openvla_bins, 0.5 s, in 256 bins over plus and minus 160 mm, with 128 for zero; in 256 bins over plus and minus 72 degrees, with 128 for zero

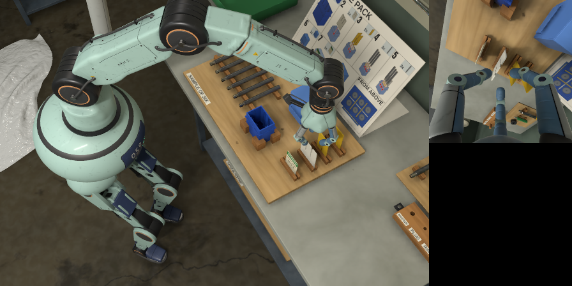R 272 -16 1298, 5 52 86, 88 -42 20, 38, tips 0 -26 146, 24 14 146, -24 14 146. Base. Camera 2067, -6 -51 -86

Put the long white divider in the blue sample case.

129 144 152 129 129 128 42 128 135 128 124 126 128 132 126 128 128 128 128
